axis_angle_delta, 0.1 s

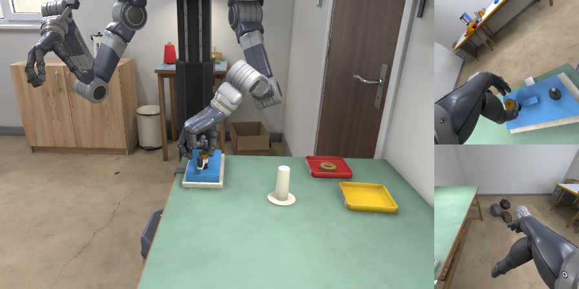R 498 -276 279, 27 49 -83, 92 -39 7, 96, tips 15 -12 123, 21 106 124, 4 106 125, -13 107 122, -28 104 102. L 530 100 85, 0 0 -100, -22 98 0, 42, tips 18 -15 125, 23 -71 126, 6 -71 125, -10 -40 66, -21 -40 59. Base. Camera 1362 219 459, -92 -8 -38, -9 100 1

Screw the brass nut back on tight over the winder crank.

right position: 0.0 0.0 0.0
left position: 0.0 0.0 0.0; rotation: 0.46 -0.51 -0.72 0.1; gripper: 3.8; thumb: -0.6 -0.4 -0.1; index: 0.0 0.0 0.0; middle: 0.0 0.0 0.0; ring: 0.0 0.0 0.0; little: 0.0 0.0 -0.1
base: 0.0 0.0 0.0
